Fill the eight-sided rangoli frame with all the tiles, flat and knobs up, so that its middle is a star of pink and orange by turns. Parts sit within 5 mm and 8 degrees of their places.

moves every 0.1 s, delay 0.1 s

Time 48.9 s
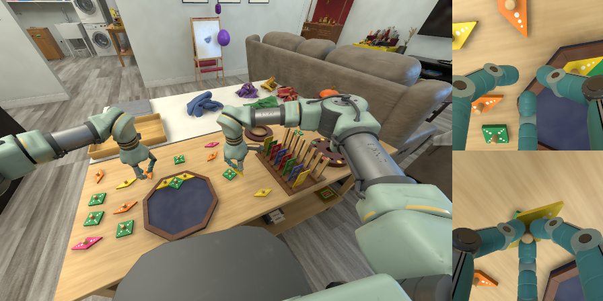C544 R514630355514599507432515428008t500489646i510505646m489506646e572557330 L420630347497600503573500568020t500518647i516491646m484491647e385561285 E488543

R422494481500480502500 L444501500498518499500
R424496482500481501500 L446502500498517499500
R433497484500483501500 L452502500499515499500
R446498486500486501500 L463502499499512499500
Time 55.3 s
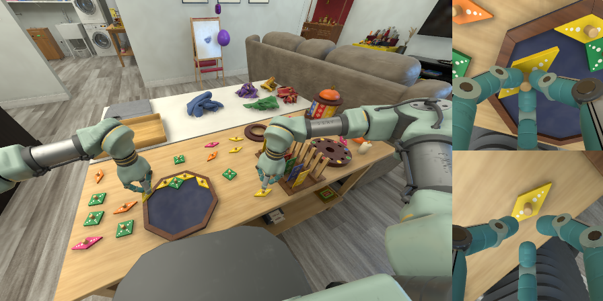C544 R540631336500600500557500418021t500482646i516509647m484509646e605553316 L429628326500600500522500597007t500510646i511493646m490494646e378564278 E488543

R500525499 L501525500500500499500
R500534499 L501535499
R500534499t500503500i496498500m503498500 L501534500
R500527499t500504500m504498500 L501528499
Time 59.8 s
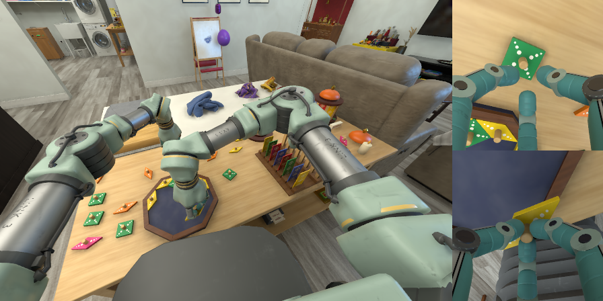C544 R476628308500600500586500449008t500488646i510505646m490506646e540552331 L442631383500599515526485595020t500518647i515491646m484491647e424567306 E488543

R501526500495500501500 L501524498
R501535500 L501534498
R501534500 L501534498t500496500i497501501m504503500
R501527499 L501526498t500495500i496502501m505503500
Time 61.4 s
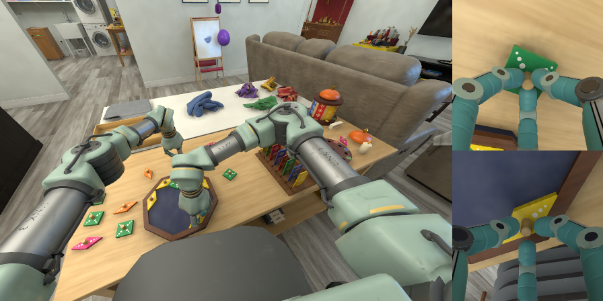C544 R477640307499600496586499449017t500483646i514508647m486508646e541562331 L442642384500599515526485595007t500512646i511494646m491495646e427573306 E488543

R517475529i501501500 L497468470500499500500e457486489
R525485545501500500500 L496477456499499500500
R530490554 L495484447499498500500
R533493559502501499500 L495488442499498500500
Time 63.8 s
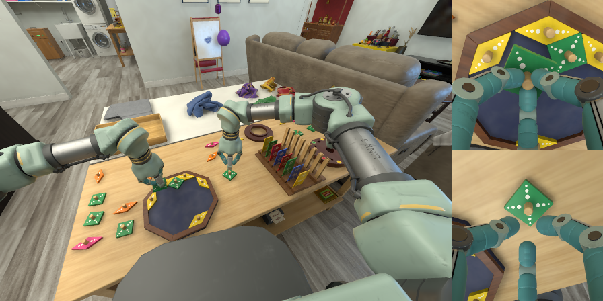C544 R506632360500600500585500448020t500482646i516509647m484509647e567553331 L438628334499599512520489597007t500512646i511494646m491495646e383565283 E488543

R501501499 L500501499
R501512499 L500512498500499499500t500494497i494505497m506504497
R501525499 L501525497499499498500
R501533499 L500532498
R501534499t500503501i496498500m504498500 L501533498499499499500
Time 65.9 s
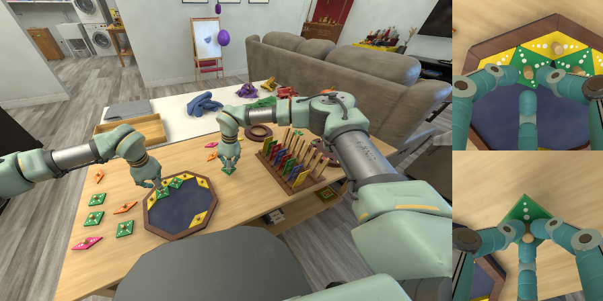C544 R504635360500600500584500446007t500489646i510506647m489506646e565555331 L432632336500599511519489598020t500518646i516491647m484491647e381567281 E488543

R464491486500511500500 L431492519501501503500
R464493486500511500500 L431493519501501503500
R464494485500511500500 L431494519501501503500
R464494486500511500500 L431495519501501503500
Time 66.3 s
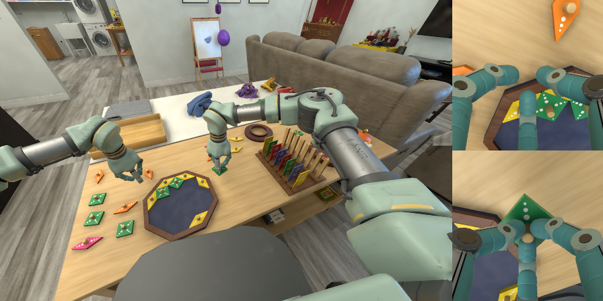C544 R495631356500600500579500438007t500489646i510506647m489506646e557554332 L414630341498599512520489597020t500518646i516491647m484491647e376564275 E488543

R464494486500512500500 L431497519501501503500
R464494486500512500500 L430499519501501503500
R464494486500512500500 L431501519501501503500
R464495486500511501500 L431502519501501503500
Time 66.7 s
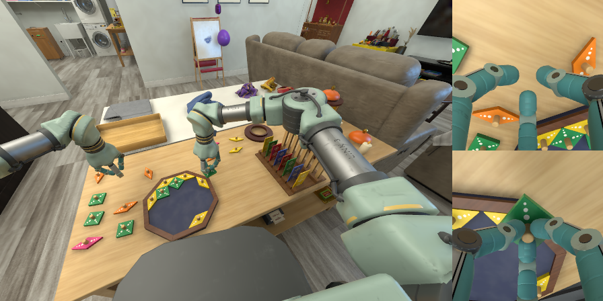C544 R482630352501600500570499428007t500489646i510506647m489506646e547554332 L390629348495599512522489597020t500518646i516491647m484491647e374563272 E488543

R464495485500511501500 L432503519501501504500
R465496486500511501500 L433504518502501504500
R470496487500510500500 L442503516
R476497490501508500500 L454503512501501502500
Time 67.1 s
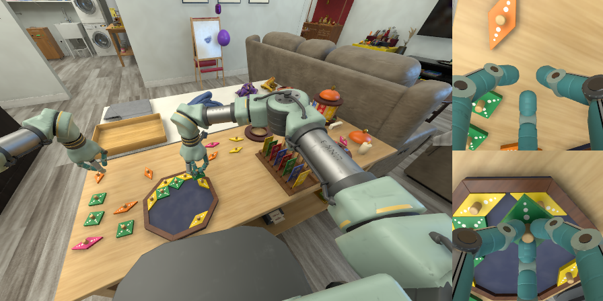C544 R472629348500600499562500421007t500489646i510506647m489506646e538554330 L372630353493599513523489597020t500518646i516491647m484491647e377564276 E488543

R485498493 L471501507501501502500
R493498496
R499498498500501500500
hold
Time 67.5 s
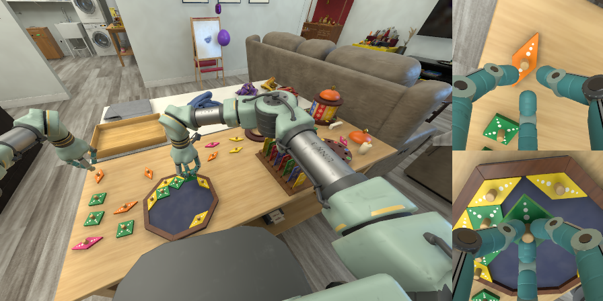C544 R465628346500600500555500416007t500489646i510506647m489506646e532554329 L357632358491599514524488596020t500518646i516491647m484491647e382565281 E488543

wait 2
R501499499
hold
L502497497
R502499499 L503497497
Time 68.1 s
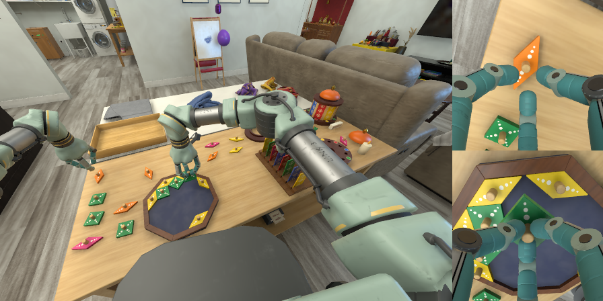C544 R464628345500600500555500416007t500489646i510506647m489506646e532554329 L356632358491598515525488596020t500518646i516491647m484491647e382565281 E488543

hold
hold
hold
R501513500499500501500 L502511498
R501526500498500501500 L502523498
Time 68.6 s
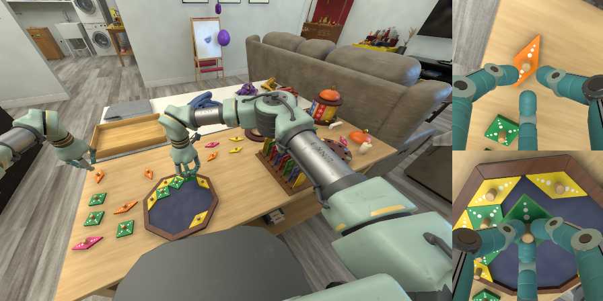C544 R465628346500600500555500416007t500489646i510506647m489506646e532554329 L357632358491598515524488596020t500518646i516491647m484491647e382565281 E488543

R501535500 L503533498
R501535499 L502533499t500496500i496502500m504502500
R501528499 L502526498m505502500
R501520499 L502518498500500500500t500495500i495502500m505503500
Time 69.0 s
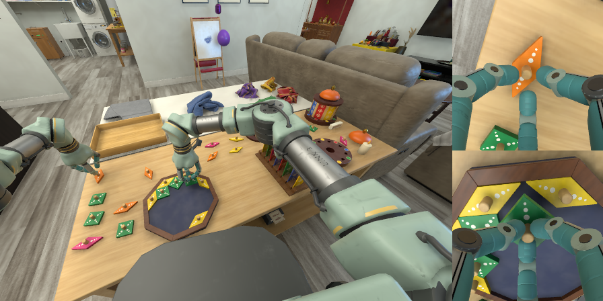C544 R465637346500600498555498416007t500489646i510506647m489506646e531561329 L357640358491598514524488596019t500517646i515491647m485492647e383570282 E488543

R502513501 L502510498t500495500i495503500m505503500
R503507504t500504498i494497496m506497497 Lt500495500i495503500m505503500
R503504505t500501499i498499499m502499499 Lt500499500i498501499m502501499
R502502503t500499500i501500500m499500500 Lt500496498i494503496m506503496
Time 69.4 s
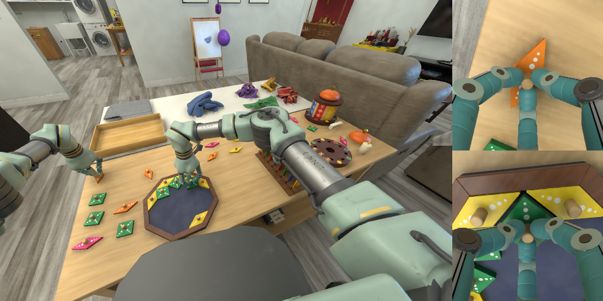C544 R465642346500600498555499416008t500489646i510506646m489506646e531564329 L357645358491599514524488596009t500512647i511493648m490494648e385573283 E488543

R501501501t500498500i502501500m498501500 Lt500494496i491505494m508505494
R501500500t500497500i503501500m498501500 Lm508504495
R501494499i502501500 Li492504496m507504496
R502486499t500496500i503502500m497502500 L502497498
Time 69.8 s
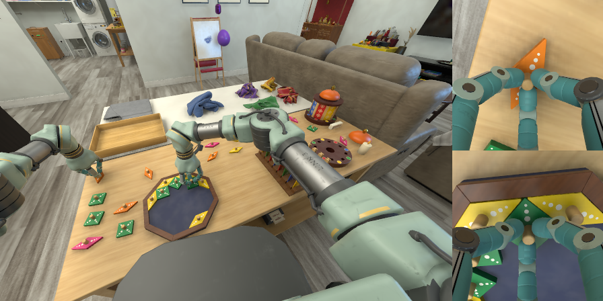C544 R465643347500600498555498416012t500486646i512507647m487507647e530565329 L357645358491599514524488596007t500512646i511494646m490495646e385573283 E488543

R502473499i503502500 L502492498
R505464500 L502485498
R523463505t500499500 L502472498
R546468510501501500500 L503463498
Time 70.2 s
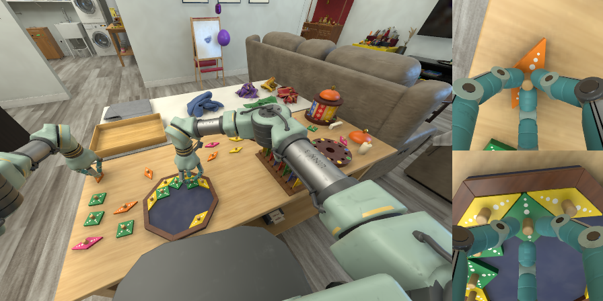C544 R465638347500600498555499416019t500483646i515509647m484509647e531561329 L357644358491599514524488596007t500512646i511494647m490495646e385572283 E488543

R566475515 L512462498500503500500
R575479517502501499500 L524468499499507500500
R578480518 L534478500499511500500
R577480518502501499500 L538487501498513500500
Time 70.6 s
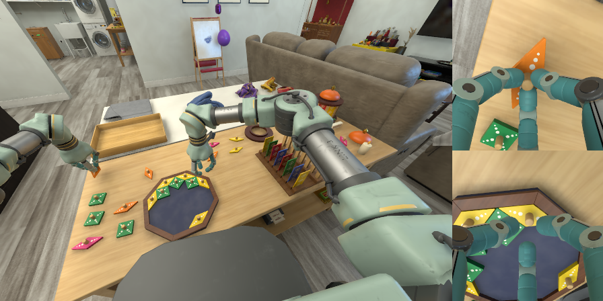C544 R481629351500600499554500416020t500482646i516509647m484509647e547554331 L359634358491599515527488596007t500512646i511494647m490495646e382566281 E488543

R577480518502501499500 L540491501499513500500
R577480518502501499500 L541494501499513500500
R578481517 L541494501499513500500
R578480517502500499500 L541494502499514499500
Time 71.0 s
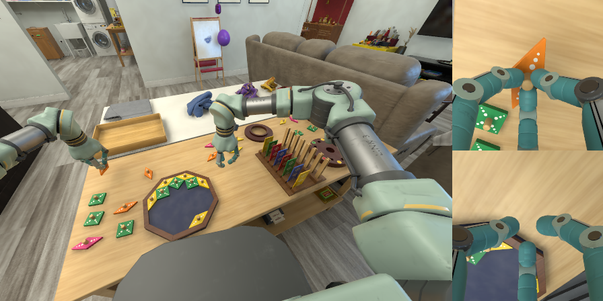C544 R504624357501600502553501415020t500482646i516509647m484509647e567549330 L370631358493599514539490591007t500512646i511494647m490495646e380564279 E488543

R578481517502500498500 L541494502499514499500
R578481518 L542494502499514499500
R577481518502501498500 L542495502499514500500
R577481518502501499500 L541495502499513500500i493505496m507503497
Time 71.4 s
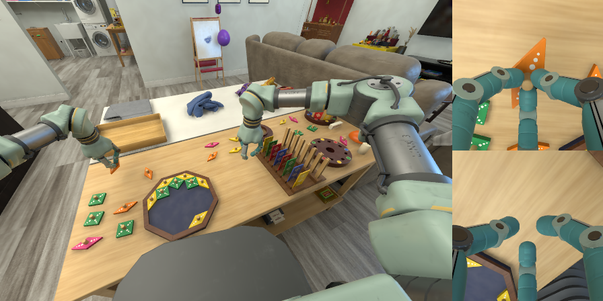C544 R527618363502600504553502415020t500482646i516509647m484509647e585544325 L382630359495599514552490585007t500512646i511494647m490495646e381563280 E488543

R577481518502501499500 L541495502499513500500
R578483518502501499500 L540494501499513500500
R578484518502501499500 L541495502499514499500e513502512
R577485518503500499500 L541495502500514499500
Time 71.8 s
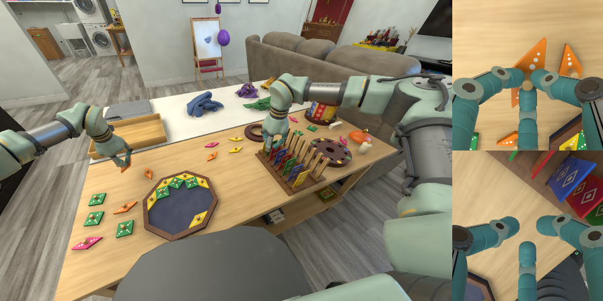C544 R550613369503600505552503415020t500482646i516509647m484509647e600542317 L395629360497599513563491577007t500512646i511494647m490495647e383562283 E488543

R578486518 L540496502500514499500
R577486518503500498500 L540497502500514500500
R578489518502501498500 L540498501500514500500
R577492518502501498500 L540498502500514500500
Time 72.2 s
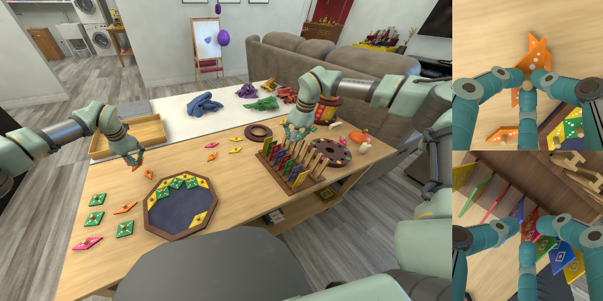C544 R574609375503600508552505415020t500482646i516509647m484509647e610542310 L407628361500599513574491567007t500512646i511494647m490495647e386562286 E488543

R575504517502501498500 L540498502500513499500
R572519516 L540498502500513499500
R567533515502501499500 L540498502500513499500
R564542514503501499500 L540499502500514500500
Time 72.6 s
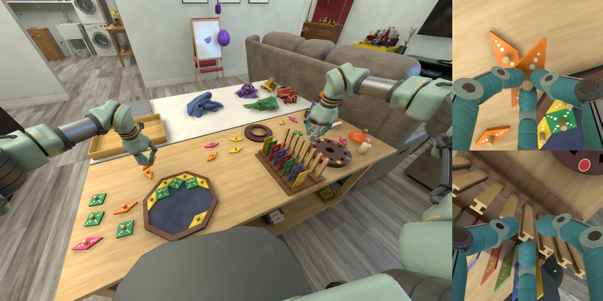C544 R594608380505599509551506414020t500482646i516509647m484509647e614544307 L418628362501599513582491557007t500512646i511494647m490495647e390562290 E488543

R561547514 L540499502500514500500
R559548513 L539500501500514500500
R551542511502500498500 L534499501500512499500
R541533508 L527500500500509499500
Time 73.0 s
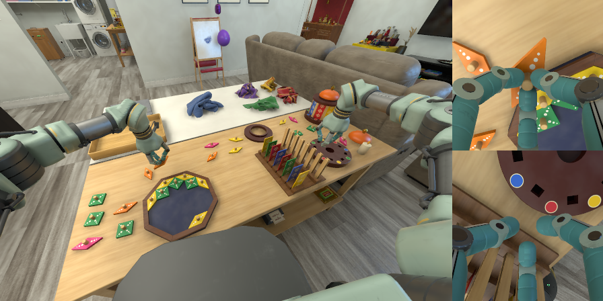C544 R616623385505599511551507414020t500482646i516509647m484509647e614553308 L432628363504599513590491543007t500512646i511494647m490495647e395562294 E488543

R526520504 L516499500
L508499499501503500500
hold
hold
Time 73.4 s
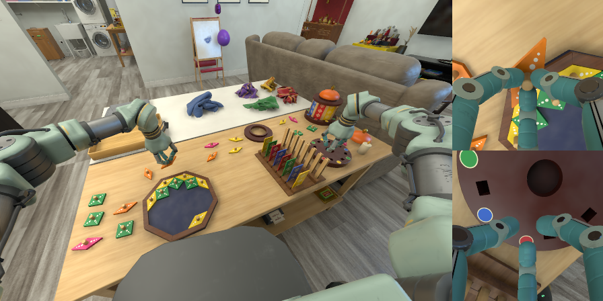C544 R627632388506599512551507414020t500482646i516509647m484509647e610560312 L438628363505599512593491536007t500512646i511494647m490495647e399562296 E488543

hold
hold
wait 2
R497497498 L498499499
L497499499
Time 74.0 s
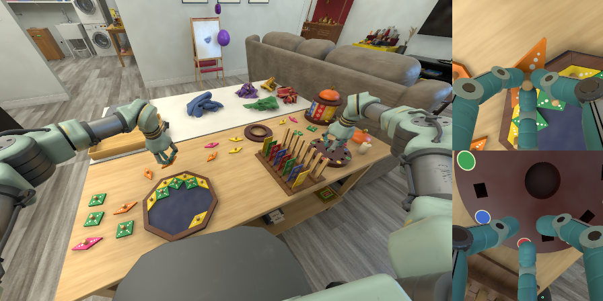C544 R627633388507599513551507414020t500482646i516509647m484509647e610560312 L439628363505599513593491535007t500512646i511494647m490495647e399562296 E488543

R497497498
hold
hold
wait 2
B499495505
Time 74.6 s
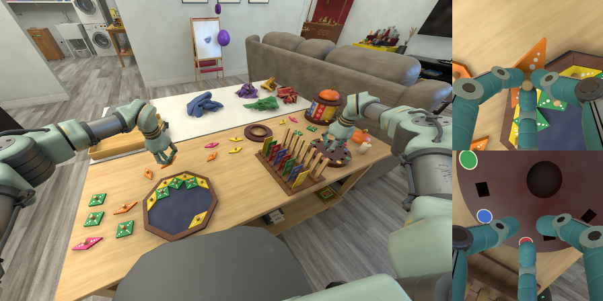C544 R627632388507599513551507414020t500482646i516509647m484509647e610560312 L438628364505599513593491535007t500512646i511494647m490495647e399562296 E488543

B499487512
R499498498 B498476522
B497467530
B496458538
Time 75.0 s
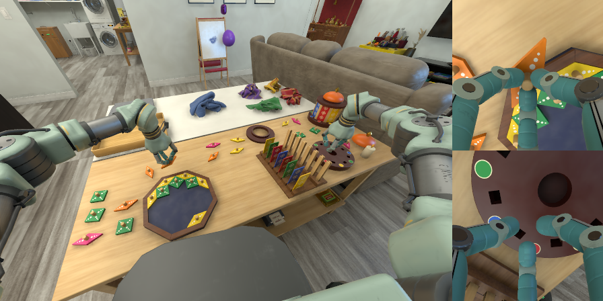C544 R628632388507599513551507414020t500482646i516509647m484509647e611560311 L439629364505599513593490535007t500512646i511494647m490495647e399562297 E488543

B496450544
B496444550
B496439556
B496434560
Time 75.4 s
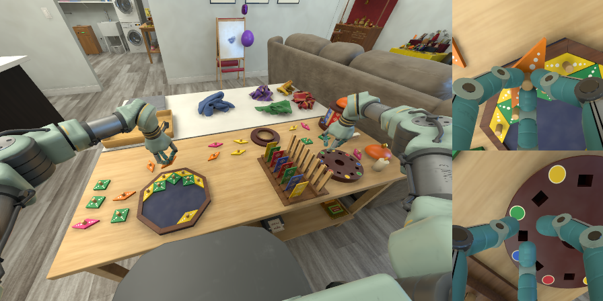C544 R627632388507599513551508414020t500482646i516509647m484509647e609560310 L438628364505599513593491535007t500512646i511494647m490495647e397562298 E488543

B496431563
B496430564
L500499499 B496430564
B496431562
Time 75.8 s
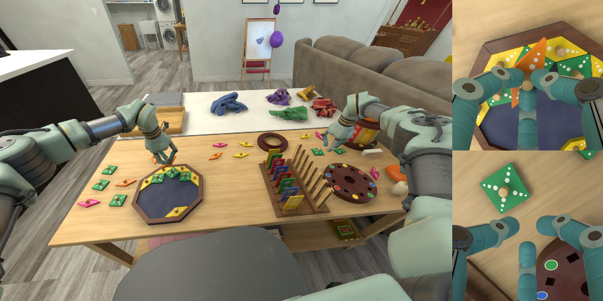C544 R627632388506599513551508414020t500482646i516509647m484509647e610560312 L438628364505599513593491535007t500512646i511494647m490495647e399562296 E488543

B496434560
Li492505495m508502496 B496438557
B496443552
B497450546
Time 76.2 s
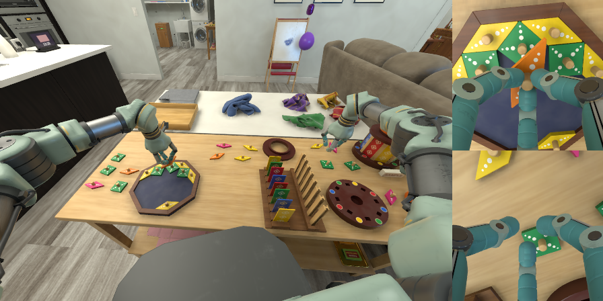C544 R626633388506599512551507414020t500482646i516509647m484509647e608560310 L438628364505599513593491535007t500512646i511494646m491494646e397562297 E488543

B497458538
B497466531
B498475523
B499485514
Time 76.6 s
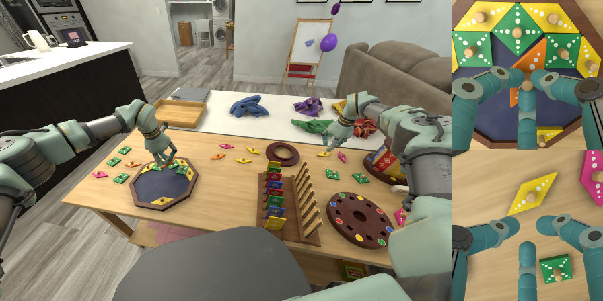C544 R626633388506599512551507414020t500482646i516509647m484509647e609560311 L437629364505599513593491535007t500512646i511494646m491494646e397562296 E488543

hold
hold
hold
Li492504496m506503497
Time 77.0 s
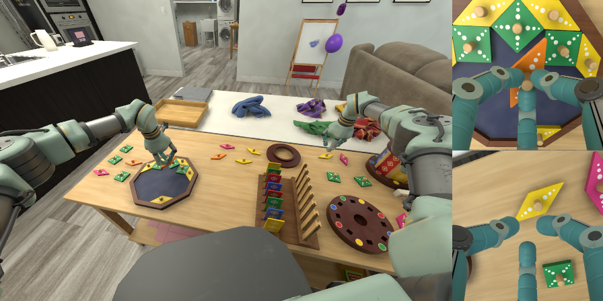C544 R626632388507599512551507414020t500482646i516509647m484509647e610560312 L438629364505599513593491535007t500512646i511494646m491494646e398562295 E488543

hold
hold
hold
hold
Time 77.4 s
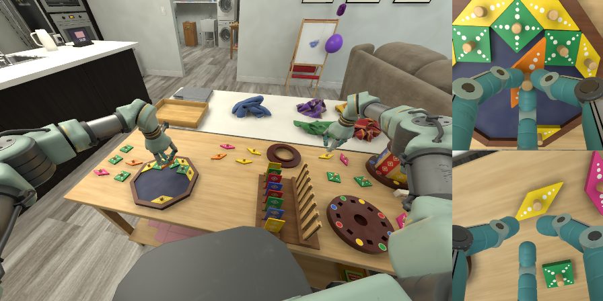C544 R627632388507599513551507414020t500482646i516509647m484509647e610560312 L438628364505599513593491535007t500512646i511494646m490494646e398562296 E488543

R506504501 L500512497499501500500
R514511503 L502525495497503499500
R514517503 L503535495
R508520502 L502535497
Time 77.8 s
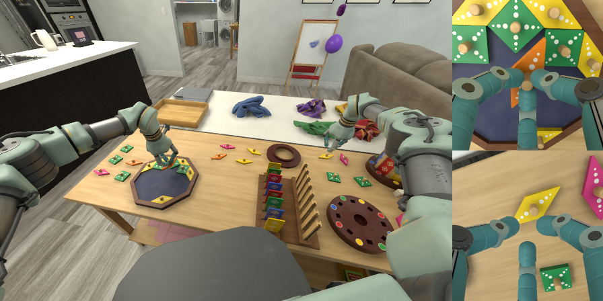C544 R629634389507599512551507414020t500482646i516509647m484509647e608562314 L439633363505599511594491534007t500512646i511494646m490494646e399563296 E488543

R502523499 L500528498
R500524498t500503500i496498500m504498500 L500520498
R499522496t500504500m505498500 L501513500
R498517496i496498500m505497500 L502508502t500496498i494504497m505502498
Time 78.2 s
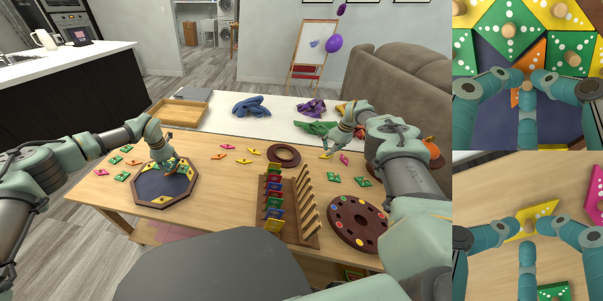C544 R631642390506599512551507414017t500484646i514508647m486508647e602569317 L439642363506599510594491533007t500512646i511494646m490494646e400569296 E488543

R497510496t500504501i495497500m505497500 L502504503t500499499i498501499m502501499
R498505496t500504501m505497500 L501502501t500501500i501500500m499500500
Rt500501500m501499500 Lt500502500i502499500m498499500
Rt500503498i495497497m505497497 L500499499t500503500i502499500m498498500
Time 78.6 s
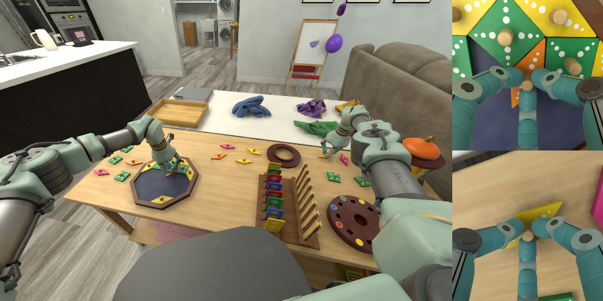C544 R631646390506599513551508414009t500487648i511506648m490506648e597574319 L440643364506599510594491533010t500513646i512493647m489494647e402571297 E488543

Rt500506496i491495494m509495494 L500494499t500502500
R498497496 L500486499t500503500i503498500m496497500
R498492497m507496496e503495498 L500473498
R498484497i492496496e510488495 L498464498t500502500
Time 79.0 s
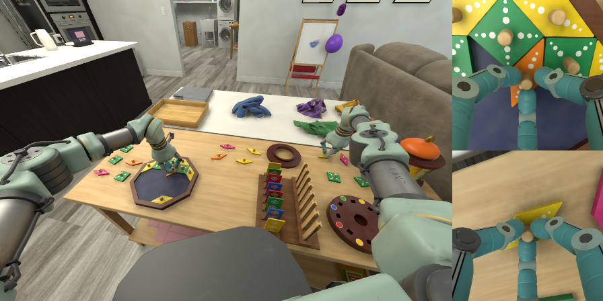C544 R631646390507599513551508414007t500488646i511506646m491505646e596575320 L440643364506599510594491533015t500516646i514492647m487492647e402570297 E488543

R498472496e521477492 L490467498500499500500
R496462496e524469488 L483476497499499501500
R488462493500499500500 L478487497499498501500
R476468490500497500500 L479494496
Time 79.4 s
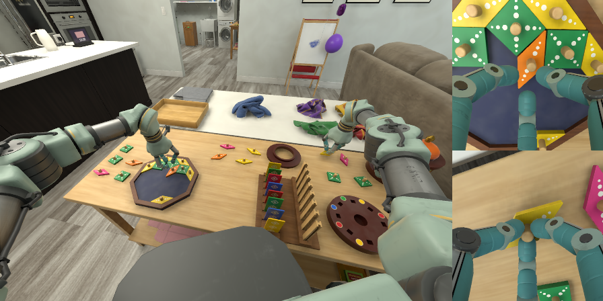C544 R631639390507599513551508414008t500488646i511506646m490505646e602569317 L437633363505599510594492533020t500518646i516491647m485491647e400564296 E488543

R467476487500496500500 L481496497499498500500
R460480485500495500500 L482497497
R449480482499493500500 L479497497499499500500
R438478480499492500500 L474497496499498501500
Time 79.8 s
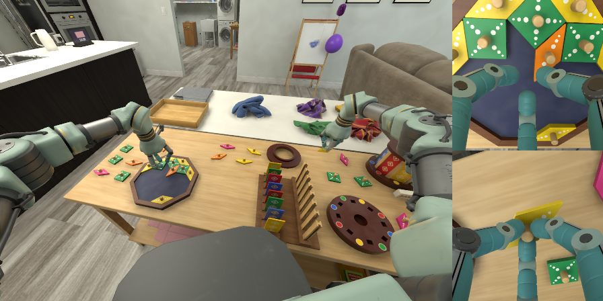C544 R622631387507599513554507416008t500488646i511506646m490505646e612559311 L431632363505600509593492535020t500518646i516491647m484491647e397563295 E488543

R429476478499491500500 L470497496499498501500
R426475476499491501500 L469497496498498501500
R425475476499490501500 L469497496498498501500
R425475476499490501500 L470497496498498501500
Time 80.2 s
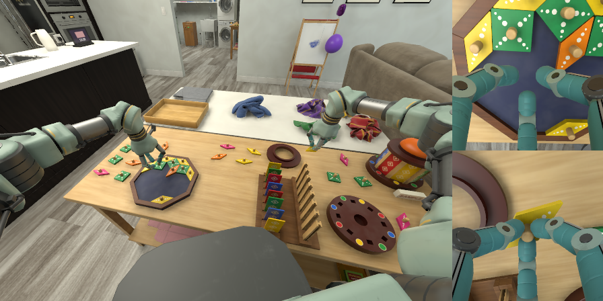C544 R601625381505599513562507421008t500488646i511506646m490505646e616552306 L423631362504600507593494537020t500518646i516491647m484491647e394562293 E488543

R425476477499490500500 L469496496499497501500
R426475477499491500500 L469497496
R426475477499491500500e478481515 L469497495499498500500
R426475477499491501500 L469498495498498501500
